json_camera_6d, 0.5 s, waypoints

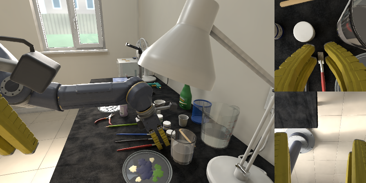R -168 115 147, 2 94 35, 8 34 -94, 110. L 97 198 558, 42 82 38, 17 34 -92, 17. Camera 393, -2 -94 -35
{"right": {"position": [-0.168, 0.115, 0.147], "rotation": [0.997, -0.048, 0.065, 0.078, 0.343, -0.936], "gripper": 0.110}, "left": {"position": [0.097, 0.198, 0.558], "rotation": [0.892, -0.453, 0.001, 0.174, 0.341, -0.924], "gripper": 0.017}}

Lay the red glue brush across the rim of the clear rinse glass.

{"right": {"position": [-0.168, 0.115, 0.147], "rotation": [0.997, -0.047, 0.065, 0.078, 0.343, -0.936], "gripper": 0.110}, "left": {"position": [0.096, 0.206, 0.560], "rotation": [0.892, -0.453, 0.004, 0.177, 0.339, -0.924], "gripper": 0.000}}
